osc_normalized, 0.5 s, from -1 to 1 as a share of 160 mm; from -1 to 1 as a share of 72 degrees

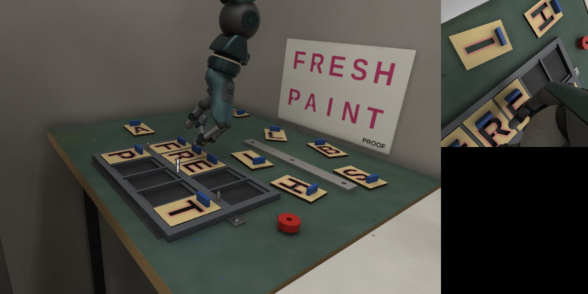R 303 -285 70, 23 68 -70, -60 -47 -65, 14, tips 15 26 125, 15 68 126, 6 43 74. Base. Camera -320 -415 285, 93 11 -36, 14 -99 5

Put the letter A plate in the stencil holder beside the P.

[0.407, 0.298, 0.007, -0.128, -0.188, 0.535, 0.70, 0.000, 0.000, 0.000, 0.000, 0.000, 0.000, 0.000, 0.000, 0.000, 0.000, 0.000, 0.000]
